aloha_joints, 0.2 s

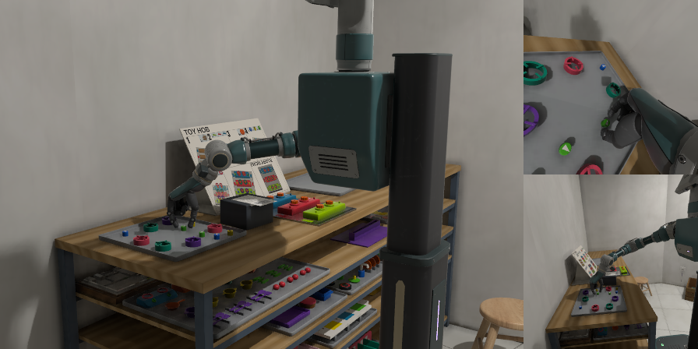R joints 63 39 -78 88 53 -50 27, 620 -80 25, -1 -1 -100, 89 46 -1, 14, tips 15 26 124, 15 67 125, 6 44 75, -10 40 66, -22 39 60. Torso joints 688. Base. Camera -500 1061 484, 58 -79 -20, -80 -59 0
[1.097, 0.676, -1.363, 1.536, 0.933, -0.880, 0.470, 0.15, 0.015, 0.026, 0.124, 0.015, 0.067, 0.125, 0.006, 0.044, 0.075, -0.010, 0.040, 0.066, -0.022, 0.039, 0.060, 0.688, 0.000, 0.000, 0.000]

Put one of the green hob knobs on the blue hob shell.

[1.087, 0.672, -1.365, 1.528, 0.923, -0.869, 0.471, 0.15, 0.015, 0.026, 0.124, 0.015, 0.068, 0.125, 0.006, 0.044, 0.075, -0.011, 0.040, 0.066, -0.021, 0.039, 0.060, 0.688, 0.000, 0.000, 0.000]
